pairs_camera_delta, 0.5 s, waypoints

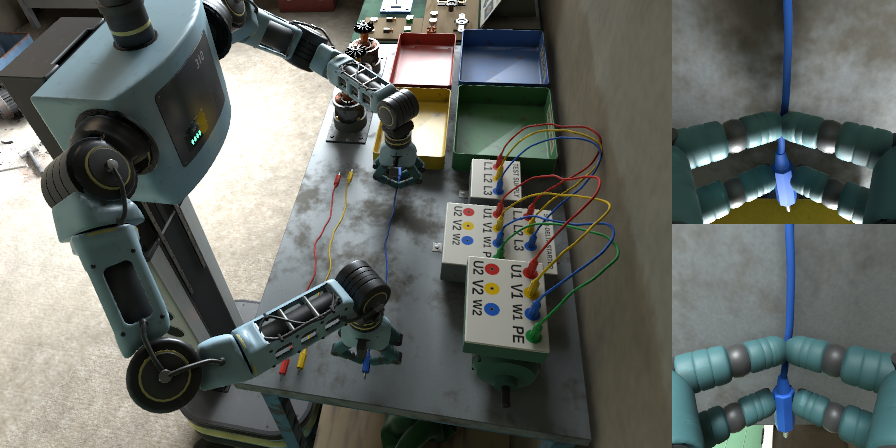R 61 245 949, 10 66 75, 98 8 -20, 0, tips 19 -5 109, 19 8 109, -19 12 108, -19 -12 108. L 151 -96 1237, 10 66 75, -98 -9 20, 0, tips 19 5 109, 19 -8 109, -19 -12 108, -19 12 108. Base. Camera 894, -9 -66 -75

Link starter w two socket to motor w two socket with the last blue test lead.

R: position x=-2 y=-10 z=-10 rotation rx=+0.4 ry=+0.4 rz=+0.3 thumb thumb_x=+0 thumb_y=+6 thumb_z=-5 index index_x=+0 index_y=-10 index_z=-7 middle middle_x=+0 middle_y=-8 middle_z=-6 ring ring_x=+0 ring_y=+8 ring_z=-6 | L: position x=-1 y=-9 z=-11 rotation rx=-0.3 ry=-0.2 rz=-0.4 grip=+1 thumb thumb_x=+0 thumb_y=-6 thumb_z=-5 index index_x=+0 index_y=+10 index_z=-7 middle middle_x=+0 middle_y=+9 middle_z=-5 ring ring_x=+0 ring_y=-8 ring_z=-5 | base forward=+0 left=+0 turn_left=+0.0
